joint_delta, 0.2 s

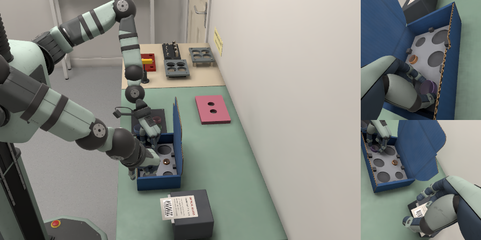R joints 148 19 6 107 -13 -28 -43, 487 -157 187, -20 5 -98, 67 73 -10, 22, tips 13 15 104, 13 63 105, 6 37 63, -9 34 55. L joints 120 33 25 123 3 19 -48, 441 111 30, -9 -16 -98, -86 51 -1, 13, tips 13 -21 104, 13 -56 105, 6 -37 53, -9 -36 47. Torso joints 799. Base. Camera 666 -789 878, -10 78 -61, 99 15 3

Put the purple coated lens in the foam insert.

R500500500500500500500499i500499500m500500500r500500500 L500500500500500500500487t500497500i500503500m500499500r500499500 B500500500
